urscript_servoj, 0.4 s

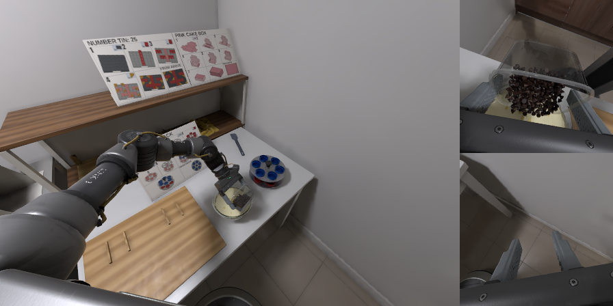R joints 81 107 -103 94 -35 8 80, 354 -720 994, 56 0 -83, 0 -100 0, 46. L joints 77 16 -107 68 -46 41 27, 503 24 908, -41 -63 -65, -84 54 0, 97. Torso joints 824. Base. Head 9 43. Camera 132 12 1525, 72 11 -68, 15 -99 0
servoj([1.4207, 1.8611, -1.7929, 1.6459, -0.6143, 0.1372, 1.4021]) # right
rq_move(148) # right
servoj([1.3355, 0.2757, -1.8683, 1.1787, -0.8065, 0.7219, 0.4661]) # left
rq_move(30) # left
set_torso([0.824])
set_base([0.000, 0.000, 0.0000])
set_head([0.1555, 0.7518])

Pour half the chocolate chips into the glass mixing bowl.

rq_move(53) # left
set_base([0.000, 0.000, 0.0001])
